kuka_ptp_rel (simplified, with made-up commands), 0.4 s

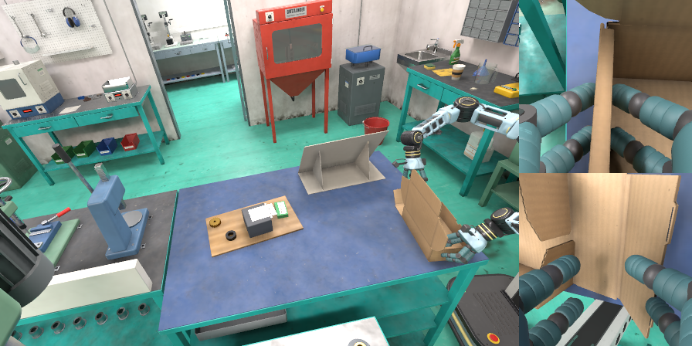R joints 105 62 -113 94 -57 69 -72, 487 -242 84, -3 48 -88, 7 -88 -48, 31, tips 19 -25 131, 19 22 130, -19 40 132, -19 -25 131. L joints 108 23 -131 120 -144 70 33, 511 86 34, 75 5 -66, 6 -100 0, 4, tips 18 9 127, 19 -11 129, -19 -12 129, -19 8 127. Torso joints 671. Base. Camera 1070 717 936, 9 -81 -58, -99 -2 -13

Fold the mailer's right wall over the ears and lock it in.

R: PTP_REL {A1 -0.46, A2 2.41, A3 0.56, A4 -2.79, A5 0.54, A6 2.95, A7 -4.26}
R: GRIP(34.3)
R: SET_middle({middle_x 0.0, middle_y -8.1, middle_z -2.5})
L: PTP_REL {A1 -0.01, A2 -0.31, A3 0.15, A4 -0.17, A5 0.28, A6 0.13, A7 -0.08}
L: GRIP(0.0)
